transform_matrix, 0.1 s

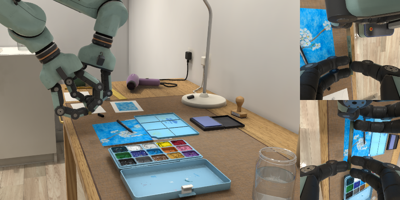R 671 175 93, 53 0 -85, 85 0 53, 2, tips 0 -14 160, 15 10 161, -15 10 160. L 671 280 92, -31 0 -95, -95 0 31, 0, tips 0 13 159, 15 -10 160, -15 -9 160. Camera 532 -759 381, 31 91 -26, 95 -31 2
right matrix: 0.001 0.849 0.529 0.671 1.000 0.000 -0.001 0.175 -0.001 0.529 -0.849 0.093; gripper: 0.002; thumb: 0.000 -0.014 0.160; index: 0.015 0.010 0.161; middle: -0.015 0.010 0.160
left matrix: -0.002 -0.951 -0.309 0.671 -1.000 0.001 0.002 0.280 -0.002 0.309 -0.951 0.092; gripper: 0.000; thumb: 0.000 0.013 0.159; index: 0.015 -0.010 0.160; middle: -0.015 -0.009 0.160

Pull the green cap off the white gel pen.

right matrix: 0.001 0.848 0.529 0.672 1.000 0.000 -0.002 0.167 -0.002 0.529 -0.848 0.093; gripper: 0.000; thumb: 0.000 0.004 0.146; index: 0.015 -0.005 0.151; middle: -0.015 -0.004 0.152
left matrix: -0.004 -0.951 -0.309 0.671 -1.000 0.003 0.003 0.281 -0.002 0.309 -0.951 0.093; gripper: 0.001; thumb: 0.000 -0.004 0.148; index: 0.015 0.005 0.151; middle: -0.015 0.006 0.151
